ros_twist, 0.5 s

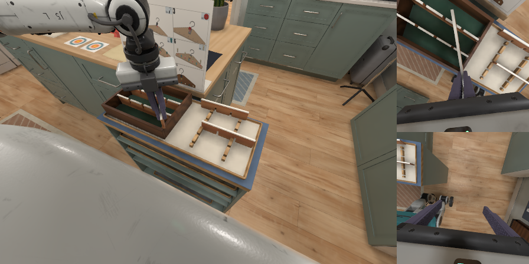R 320 -377 320, 0 0 -100, 0 -100 0, 128. L 371 274 119, 0 -1 -100, 62 -78 0, 5. Base. Head 26 54. Camera 136 32 460, 53 26 -81, 43 -90 0

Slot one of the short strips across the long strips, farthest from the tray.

right_twist: {linear: {x: 0.000, y: 0.000, z: 0.000}, angular: {x: 0.00, y: 0.00, z: 0.00}}
right_gripper: {position: 0.128}
left_twist: {linear: {x: 0.024, y: 0.210, z: -0.001}, angular: {x: -0.02, y: 0.00, z: -0.69}}
left_gripper: {position: 0.000}
cmd_vel: {linear: {x: 0.000, y: 0.000}, angular: {z: 0.000}}
head: {pan: 0.00, tilt: 0.00}
